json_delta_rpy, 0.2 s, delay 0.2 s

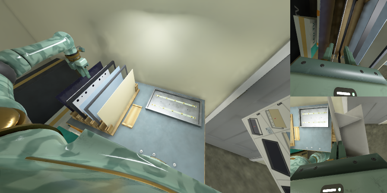R 325 -463 457, 39 19 -90, 26 -96 -9, 3. L 415 585 266, 1 -3 -100, 2 -100 3, 34. Base. Head 22 51. Camera 89 28 679, 58 24 -78, 37 -93 0

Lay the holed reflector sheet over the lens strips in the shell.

{"right": {"grip": 0.00}}
